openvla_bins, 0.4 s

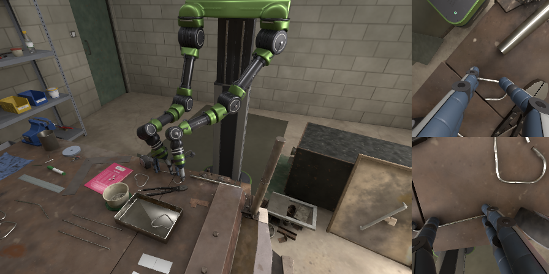R -256 175 1126, -14 83 55, -96 -26 15, 69, tips 0 -76 145, 12 11 156, -12 10 156. L -137 195 1095, -3 74 67, 36 63 -68, 31, tips 0 38 147, 12 -11 156, -12 -10 156. Camera 1628, 0 -84 -55

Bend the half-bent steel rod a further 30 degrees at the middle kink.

128 128 128 128 128 128 138 128 128 128 128 128 128 128 128 128 128 128 129 128 128 128 77 128 140 127 128 132 127 128 128 128
